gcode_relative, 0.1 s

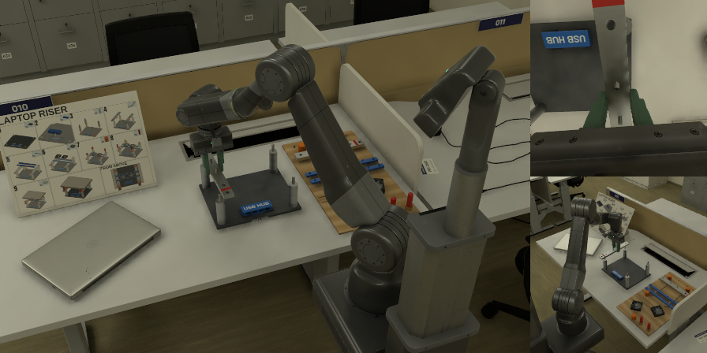R 577 267 140, 0 -1 -100, -4 100 -1, 29. Base. Camera -843 581 1213, 75 -25 -61, -33 -94 -2

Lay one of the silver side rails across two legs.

G91 G1 X-0.6 Y1.8 Z-1.1 A0.3 B-0.2 C-0.3 S21.2
